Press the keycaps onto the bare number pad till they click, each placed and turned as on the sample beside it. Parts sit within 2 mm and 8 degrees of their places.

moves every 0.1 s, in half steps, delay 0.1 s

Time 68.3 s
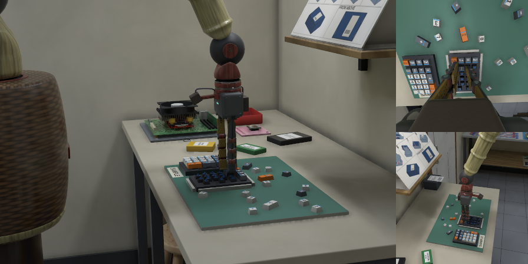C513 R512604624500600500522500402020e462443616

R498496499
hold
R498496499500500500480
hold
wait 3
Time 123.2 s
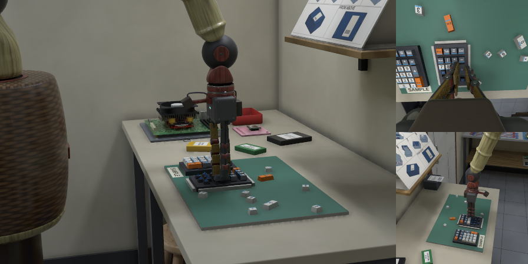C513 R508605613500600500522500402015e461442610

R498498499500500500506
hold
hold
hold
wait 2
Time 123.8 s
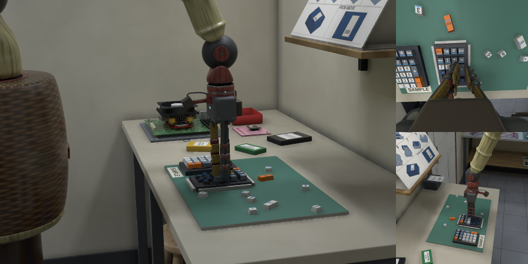C513 R508605613500600500522500402021e461443610

R497496501
R497492501
R498490499
hold
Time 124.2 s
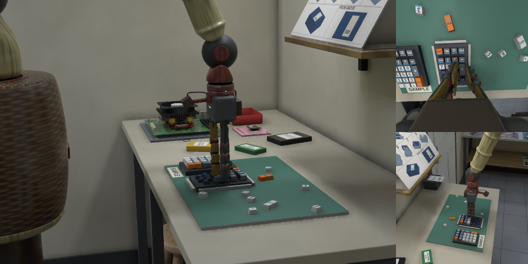C513 R508605613500600500522500402021e460442610

hold
R498496499
hold
R498496499500500500479
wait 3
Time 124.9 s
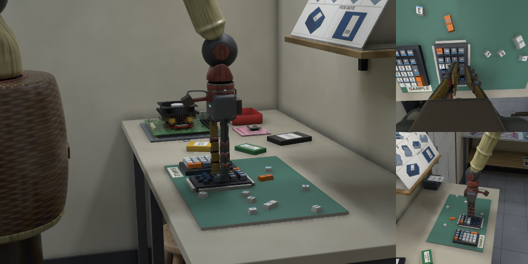C513 R508604613500600500522500402021e460442610

hold
hold
hold
hold
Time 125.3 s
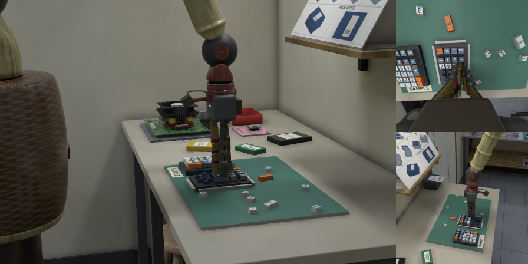C513 R508604613500600500522500402000e460442610

R498500499
R496504499
R494512498
R496518499
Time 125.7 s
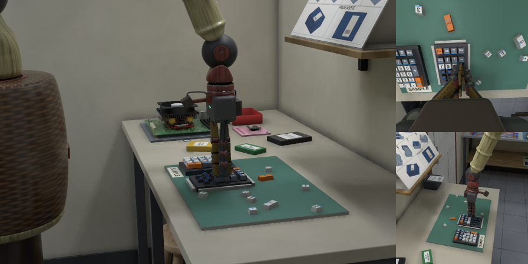C513 R508605613500600500522500402000e460442610

R496520501
R496522501
R496526501
hold
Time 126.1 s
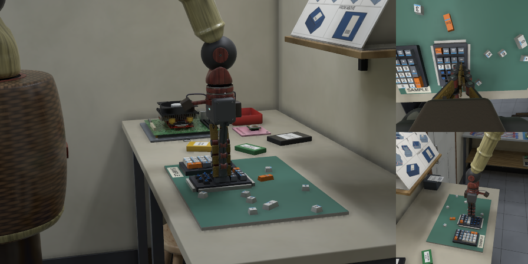C513 R508606613500600500522500402000e461444610

hold
hold
R496514501500500500518
R496500501
R496486501
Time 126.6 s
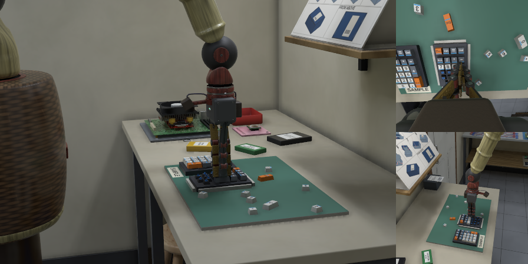C513 R508606613500600500522500402000e461444610

R499472497501502498500
R510472482501510498500
R531480466500520500500
R558492442502536501500
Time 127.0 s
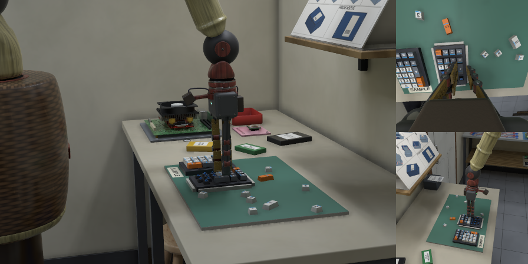C513 R511602610500600500515500401024e460441608

R583498423500550500500
R601500408500564500500
R606498401500572500500
R605496403501576498500
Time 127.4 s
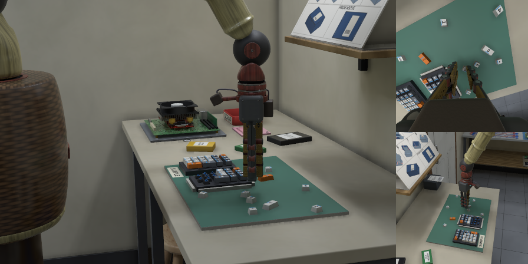C513 R528602595499600500480500402024e465447600

R597496408499576497500
R584500421498574499500
R574506432498568499500
R558516448499554497500
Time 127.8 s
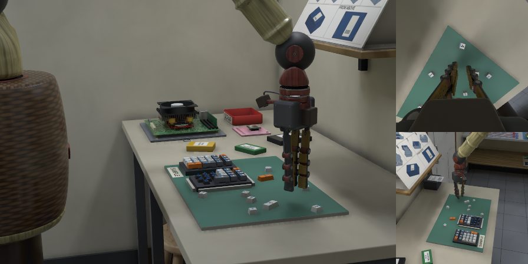C513 R547603577499600501433500426024e472458589

R543522462497542497500
R525524477499524497500
R515522488499510497500
R504518495
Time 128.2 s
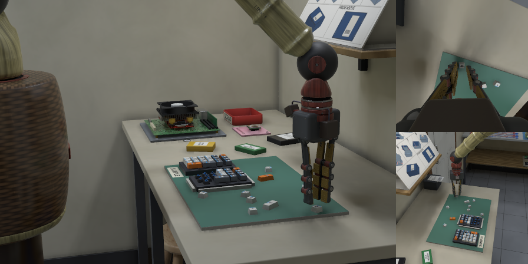C513 R556608569499600501416500445024e477469584

R500512500
hold
hold
hold
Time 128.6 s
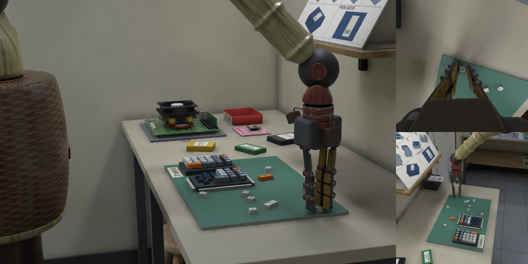C513 R557610569500600500416500446024e477472584

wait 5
R497494503
hold
hold
hold
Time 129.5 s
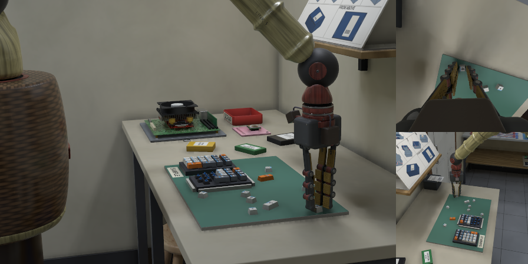C513 R556610569500600500416500445024e477472584

R496496501500500500489
hold
hold
R497496501
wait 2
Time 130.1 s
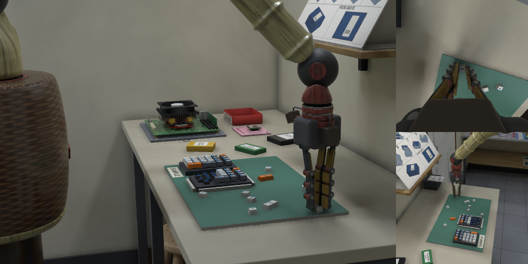C513 R556610569500600500416500446015e477472584

hold
R494486504500498500500
R489474509500494500500
R474458527500480500500
R454454548500464500500
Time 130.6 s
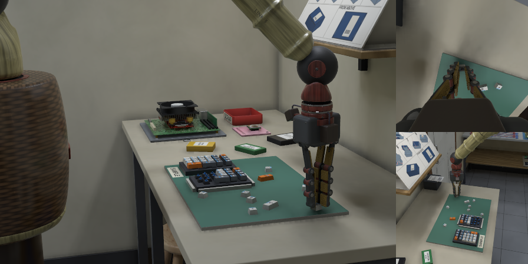C513 R555607570500600500418500443015e476467585

R437460567500444500500
R422472581500428500500
R412488591499414502500
R410494596499402502500
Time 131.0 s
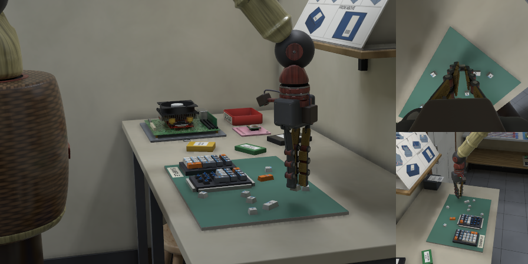C513 R544601582501600500443501418015e471456591

R407498599499392502500
R408496597500386500500
R410496592501384503500
R416496585501382503500
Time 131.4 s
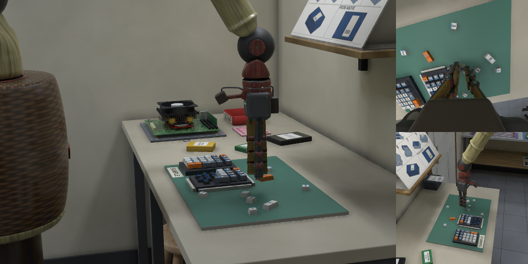C513 R523601604501600499523499403015e463444605

R427498577501382503500
R435498567502386501500
R448496554502392501500
R455496544500400500500
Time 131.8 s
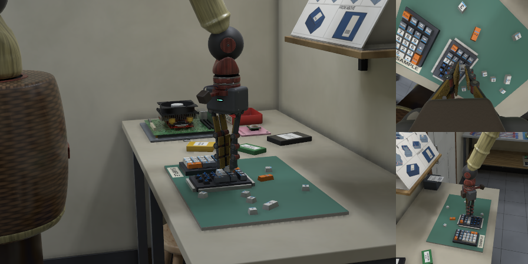C513 R510601618500600500582500443015e459440613

R468498533500412500500
R473500524499426502500
R485500514502444501500
R491502508502460501500
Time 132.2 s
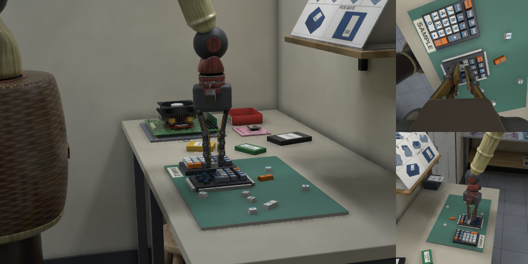C513 R502601626500600499600500508015e456438618

R495504502502478501500
R498504499
hold
hold
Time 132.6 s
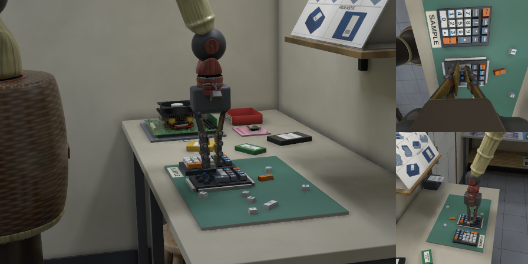C513 R502603627500600500598500522015e456439618

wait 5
R499498497
hold
hold
hold
hold
R499498497
R498498495
R498500495
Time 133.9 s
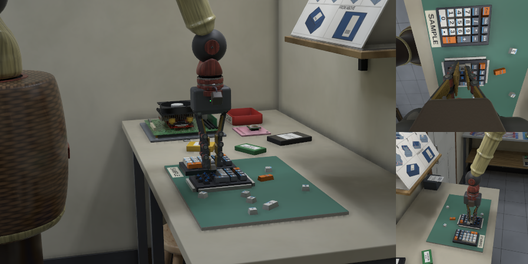C513 R502603627500600500598500521015e456439618

R499504497
R499510497
R499510497
R496508499
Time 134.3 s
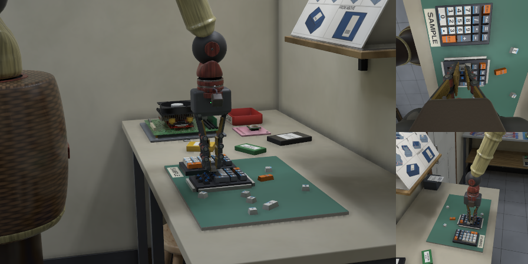C513 R502605626500600500598500522015e458441618

R498502499
hold
hold
R498498499500498500506
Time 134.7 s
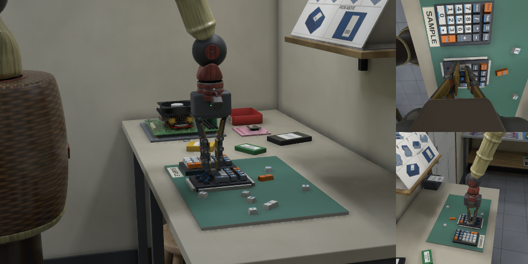C513 R502605626500600500598500521015e458441618

hold
hold
hold
hold
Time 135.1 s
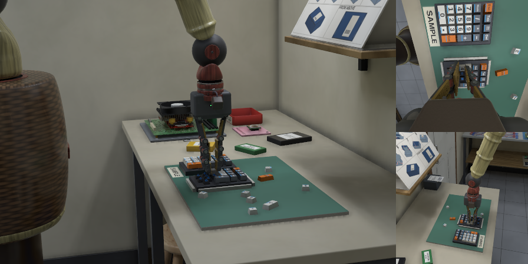C513 R502605626500600500597500522016e458441618

hold
R498496499
R498492499
R498490499
